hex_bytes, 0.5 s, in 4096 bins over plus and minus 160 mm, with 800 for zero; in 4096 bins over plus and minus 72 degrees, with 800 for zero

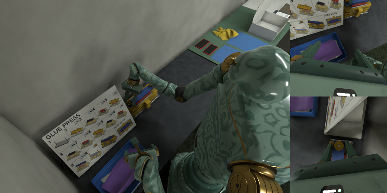R -94 879 623, -20 87 -45, -91 0 41, 40. L -25 778 285, -14 78 61, 97 -1 24, 110. Base. Camera 992, 0 80 60, 100 0 0

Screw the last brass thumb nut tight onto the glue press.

7F78087FD800800800DAA800800800800800800000800800800
